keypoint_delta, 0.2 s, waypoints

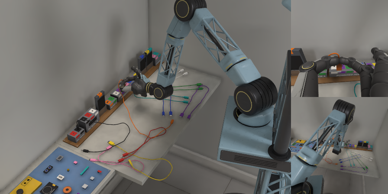R -146 1332 1865, -78 20 59, 60 -2 80, 0, tips 0 -12 159, 30 102 172, 0 7 161, -30 102 173. Base. Camera 2290, -1 61 79, 100 2 0

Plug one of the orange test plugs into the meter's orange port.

R470548538496453503502453509t500519486i500498502m500470476r500498502 B500500500
